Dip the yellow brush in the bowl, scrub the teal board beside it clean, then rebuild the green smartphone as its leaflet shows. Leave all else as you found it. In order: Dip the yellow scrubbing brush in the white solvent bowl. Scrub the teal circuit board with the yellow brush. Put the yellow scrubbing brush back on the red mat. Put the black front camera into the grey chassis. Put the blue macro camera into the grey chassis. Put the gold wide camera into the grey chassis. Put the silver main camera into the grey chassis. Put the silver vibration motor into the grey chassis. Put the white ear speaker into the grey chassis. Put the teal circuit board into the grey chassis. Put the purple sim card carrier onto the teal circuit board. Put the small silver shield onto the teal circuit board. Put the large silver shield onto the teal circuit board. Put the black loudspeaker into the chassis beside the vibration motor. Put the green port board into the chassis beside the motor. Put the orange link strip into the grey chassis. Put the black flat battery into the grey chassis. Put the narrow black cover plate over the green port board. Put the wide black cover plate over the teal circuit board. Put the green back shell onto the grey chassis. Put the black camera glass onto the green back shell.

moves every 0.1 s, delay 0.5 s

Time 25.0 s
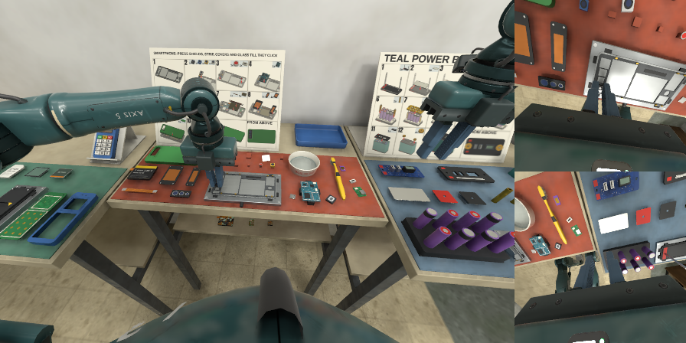C543 R583559319499600499600501491024e624528261 L473591330500600499600500491008e403535303

hold
L500501500e498497499
L500502500
L500503500
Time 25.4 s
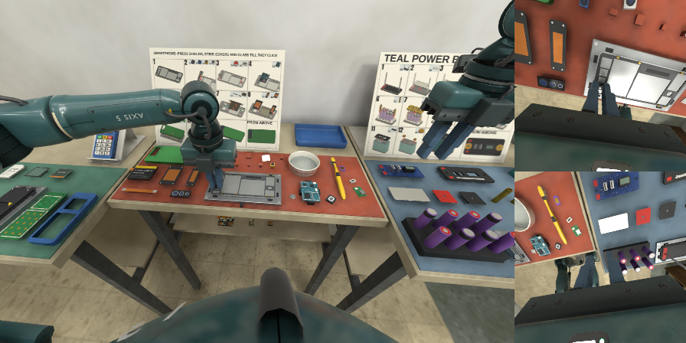C542 R585558325499600499600500493024e627528268 L475591333500600499600500493008e406534305

L500504500
hold
hold
hold
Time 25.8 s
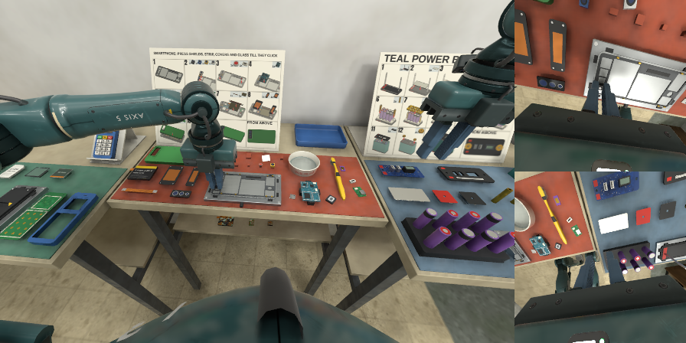C543 R583559319499600499600500491024e624528261 L473591330500600499600500491008e403534303

hold
hold
L500503501
hold
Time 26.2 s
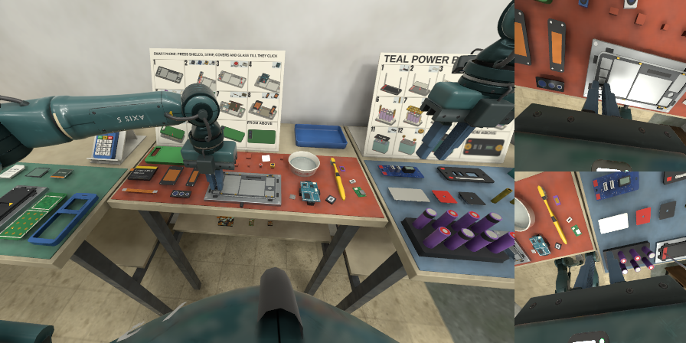C543 R583559319499600499600500491024e624528261 L473592330500600499600500491008e403535303

hold
L500503500
hold
hold
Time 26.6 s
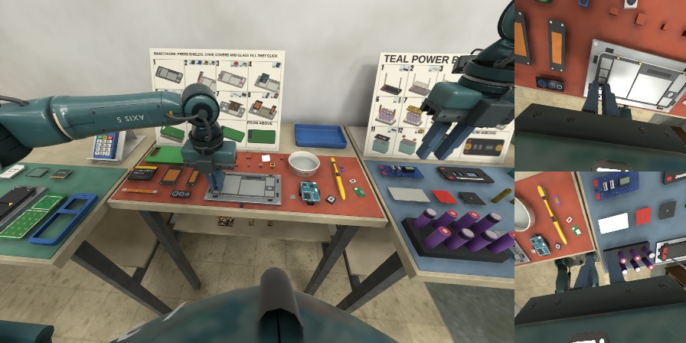C542 R585558325499600499600501493024e627528268 L475592333500600499600500493008e406534305

hold
hold
hold
hold
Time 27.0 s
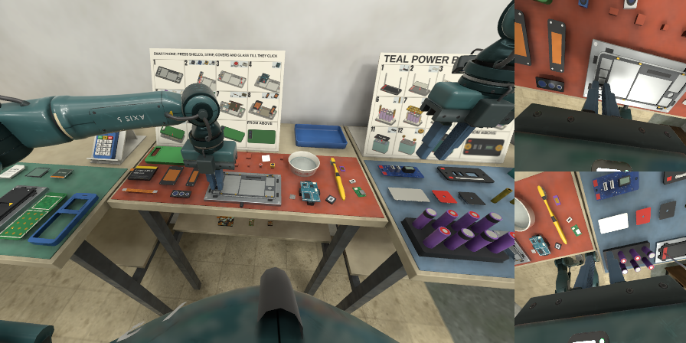C542 R585558325499600499600501493024e627528268 L475592333500600499600500493008e406534305

L500502499
hold
hold
hold
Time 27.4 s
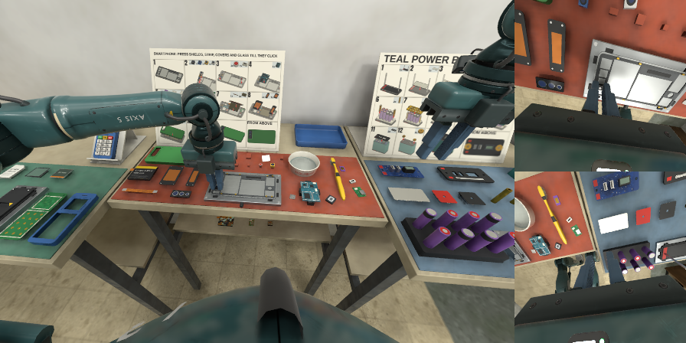C542 R585558325499600499600501493024e627528268 L475592333500600499600500493008e406534305

L500503499
hold
hold
hold
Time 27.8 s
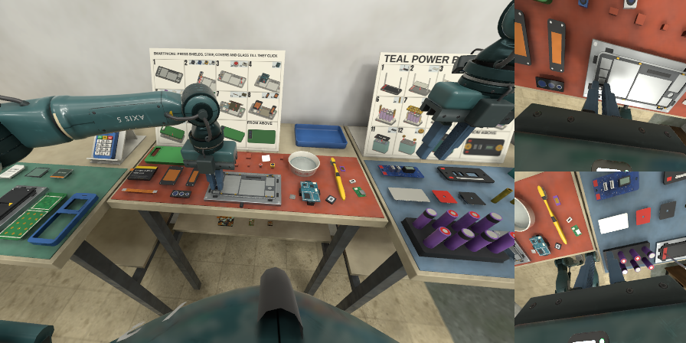C542 R585558325499600499600501493024e627528268 L475592333500600499600500493008e406534305

hold
hold
hold
L499502499
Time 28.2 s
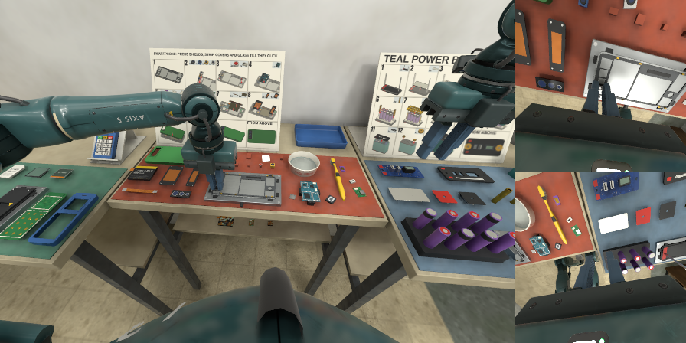C543 R583559319499600499600501491024e624528261 L473592330500600499600500491008e403535303

hold
hold
L500501499
L500501499
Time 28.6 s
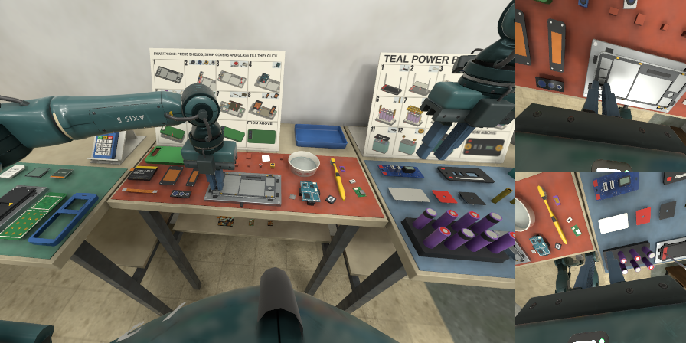C542 R585558325499600499600501493024e627528268 L475592333500600499600500493008e406534305

hold
L500501500
hold
hold
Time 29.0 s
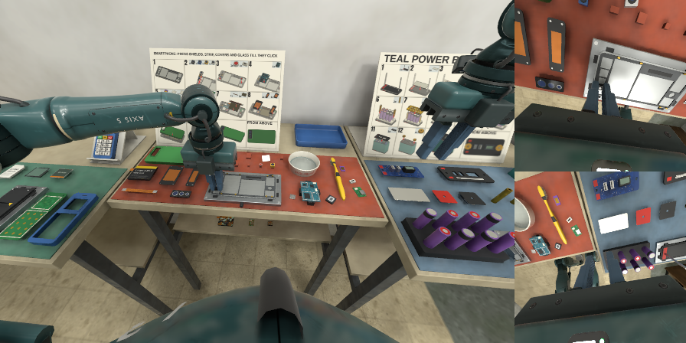C543 R583559319499600499600501491024e624528261 L473593329500600499600500491008e403535303

hold
hold
hold
L500501500500500500504
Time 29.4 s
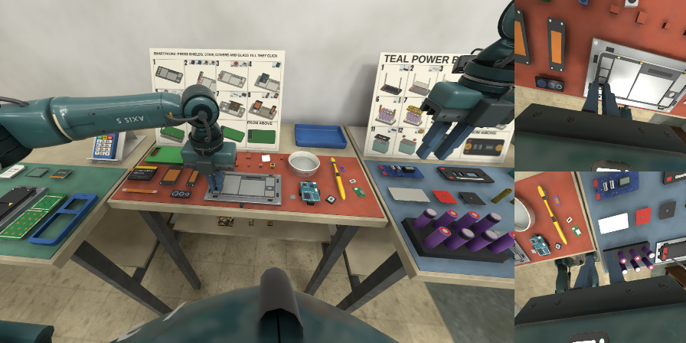C542 R585558325499600499600501493024e627528268 L475592333500600499600500493008e406534305

hold
L500501500
hold
hold
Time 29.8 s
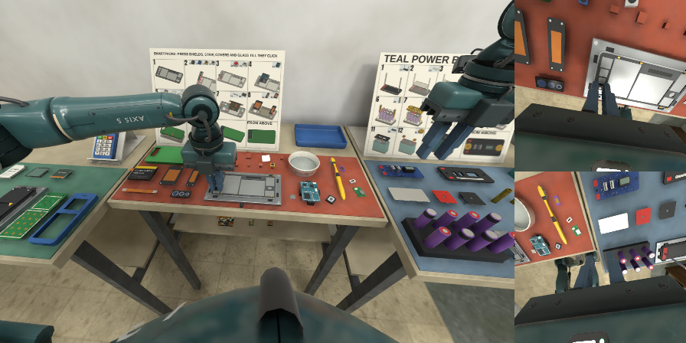C542 R585558325499600499600501493024e627528268 L475592333500600499600500493008e406534305

hold
L500490502
L498481506500500500510
L494482519
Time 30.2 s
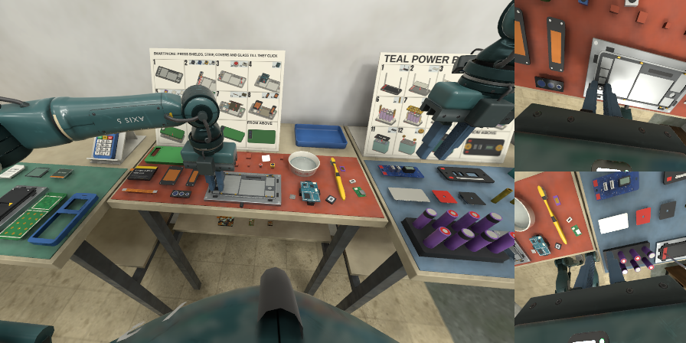C543 R583559319499600499600501491024e624528261 L473593329500600499600500491012e403535303

L490490533
L487497543
L486499545
L486500543
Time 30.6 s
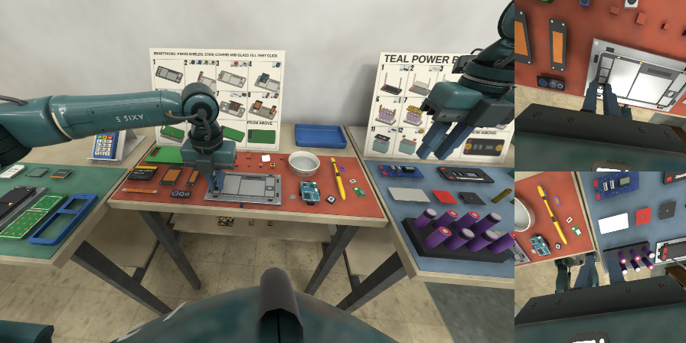C543 R583559319499600499600501491024e624528261 L472589330500600499600500491014e403533303

L488501538
L491506527
L495511515
L498509506
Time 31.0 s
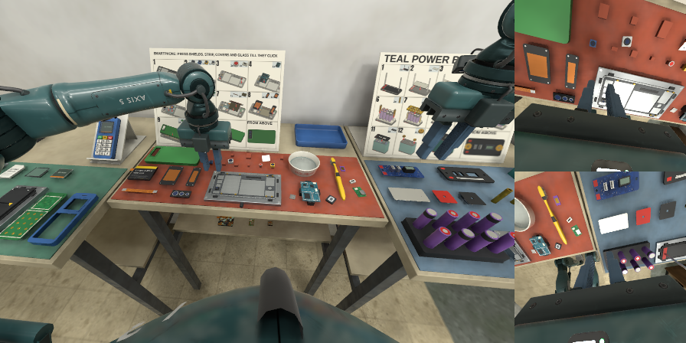C543 R583559319499600499600500491024e624528261 L468587346500600498600500491022e406533304

L500504502
hold
hold
hold
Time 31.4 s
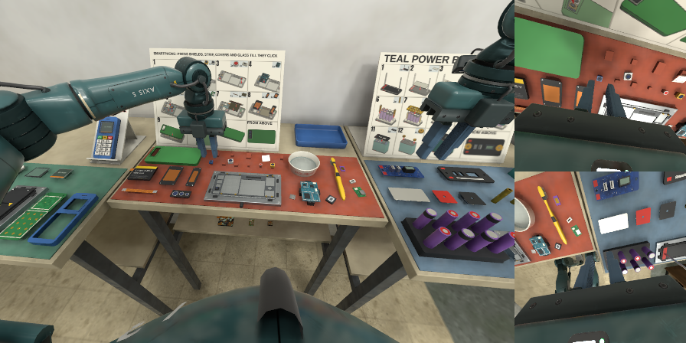C542 R585558325499600499600500493024e627528268 L465588361500600499600500493022e413534309

hold
hold
L500504500500500500495
L500509500
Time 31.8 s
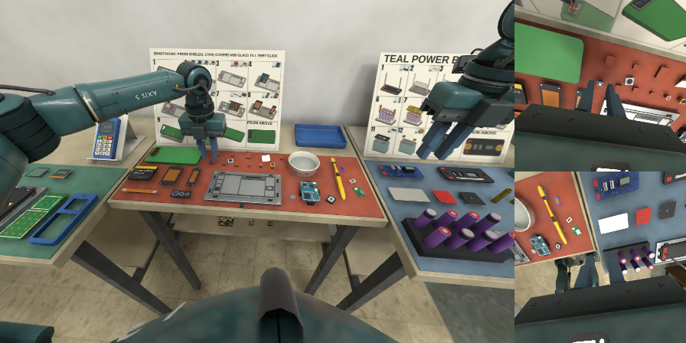C542 R585558325499600499600501493024e627528268 L465590362500600499600500493022e413535309

L500511501
L500510501
L500506500
L500503500500500500494
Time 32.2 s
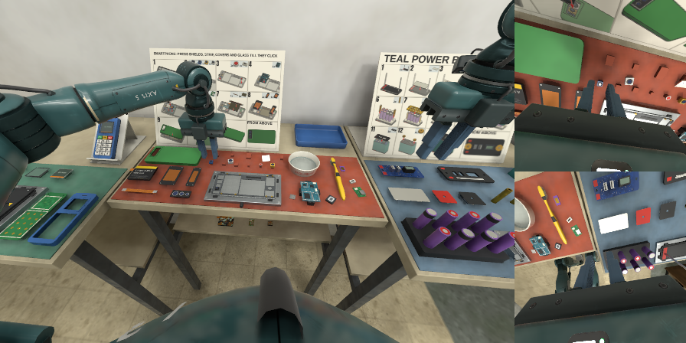C543 R583559319499600499600501491024e624528261 L464590358500600499600500491018e410535307

hold
hold
L501500500500500500497
hold
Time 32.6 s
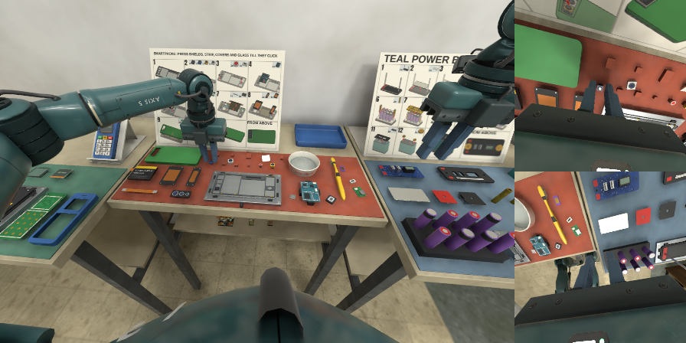C543 R583559319499600499600501491024e624528261 L464594359500600499600500491017e410537307

L500500500
hold
hold
L500489499
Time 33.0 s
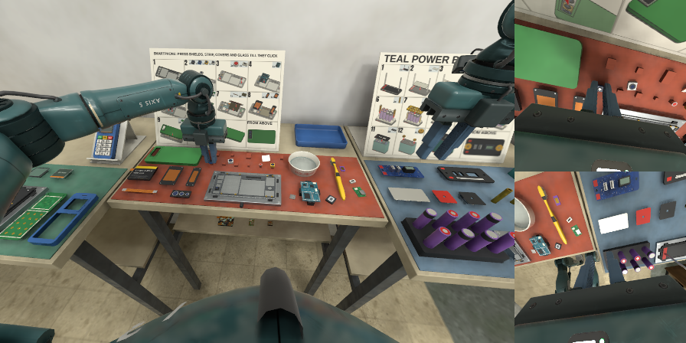C543 R583559319499600499600500491024e624528261 L464594359500600499600500491010e411537307

L502479495
L507480482
L512489468e489491494
L515496459e489493494
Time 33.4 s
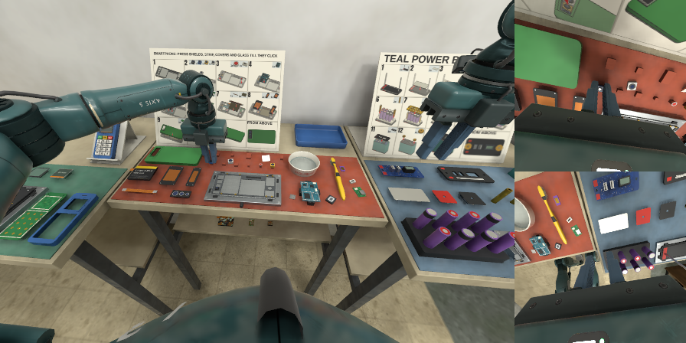C543 R583559319499600499600501491024e624528261 L464594359500600499600500491010e411537307

L516498456
L515501460
L511503469
L507509481
